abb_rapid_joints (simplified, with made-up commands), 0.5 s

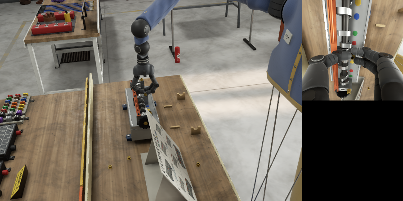R joints 99 60 -118 106 -70 -2 -44, 689 -452 175, 0 0 -100, -100 1 0, 1, tips 0 -14 159, 15 6 157, -15 13 161. Torso joints 868. Base. Camera 873 1090 1081, -12 -84 -52, -98 17 -5
MoveAbsJ [99.2,59.8,-117.8,106.3,-69.9,-1.7,-44.3], v10, fine, tool0;
g_MoveTo 1.4;
Set_thumb [0.0,-14.4,159.2];
Set_index [15.2,5.5,157.4];
Set_middle [-15.2,13.4,160.7];
Set_torso [868.0];
Set_base [0.0,0.0,0.0];

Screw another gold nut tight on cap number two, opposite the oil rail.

MoveAbsJ [97.0,60.4,-114.4,107.3,-72.0,-2.7,10.9], v30, fine, tool0;
g_MoveTo 0.0;
Set_thumb [0.0,-7.5,155.0];
Set_index [15.2,5.1,157.3];
Set_middle [-15.2,5.2,157.4];
Set_torso [864.7];
Set_base [0.0,-0.1,0.0];
